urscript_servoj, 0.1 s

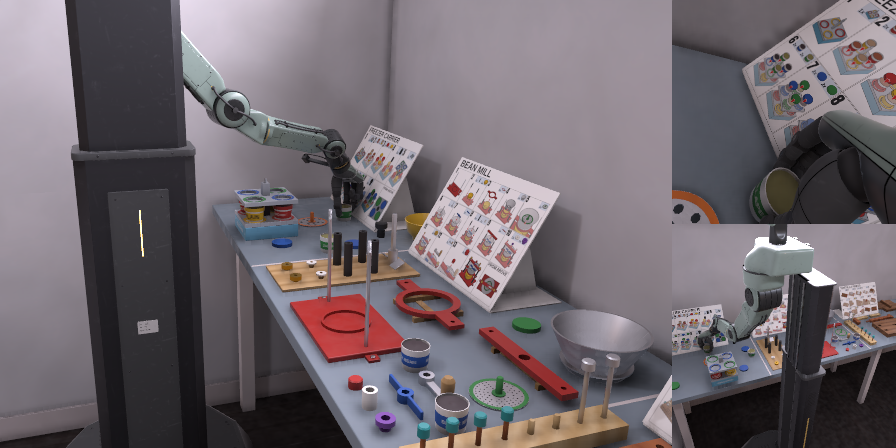R joints 81 34 42 26 -47 -45, 269 -655 39, 0 0 -100, 66 -75 0, 45, tips 20 22 149, 31 86 151, 8 86 151, -13 48 80. Torso joints 786. Base. Camera -1629 60 600, 90 -33 -29, -34 -94 2
servoj([1.4099, 0.6000, 0.7290, 0.4552, -0.8140, -0.7922])
rq_move(155)
set_thumb([0.020, 0.022, 0.149])
set_index([0.031, 0.086, 0.151])
set_middle([0.008, 0.086, 0.151])
set_ring([-0.013, 0.048, 0.080])
set_torso([0.786])
set_base([0.000, 0.000, 0.0000])

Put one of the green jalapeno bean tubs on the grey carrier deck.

servoj([1.4084, 0.5978, 0.7338, 0.4527, -0.8160, -0.7886])
rq_move(186)
set_thumb([0.020, 0.024, 0.149])
set_index([0.031, 0.085, 0.150])
set_middle([0.008, 0.084, 0.149])
